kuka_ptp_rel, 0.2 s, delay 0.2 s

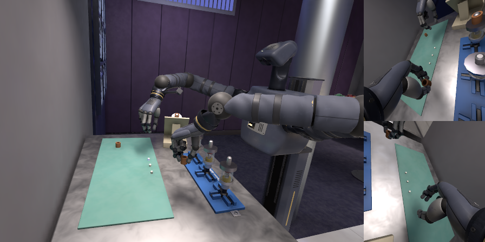R joints 109 46 -103 98 99 -53 7, 579 -138 981, -1 0 -100, 72 70 0, 31, tips 15 24 124, 23 70 125, 6 70 125, -10 40 66, -21 39 60. L joints 120 53 -116 106 110 -47 -6, 534 169 980, 1 -1 -100, -61 79 -1, 14, tips 15 -33 124, 24 -61 125, 6 -61 125, -10 -42 57, -22 -42 51. Torso joints 599. Base. Camera 777 749 1281, -35 -90 -27, -94 34 8

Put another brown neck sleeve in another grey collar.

R: PTP_REL {A1 -2.80, A2 -2.17, A3 -0.23, A4 -9.50, A5 2.73, A6 1.29, A7 -6.50}
R: GRIP(31.1)
L: PTP_REL {A1 4.59, A2 6.41, A3 0.79, A4 4.76, A5 1.10, A6 -5.19, A7 0.09}
L: GRIP(0.0)
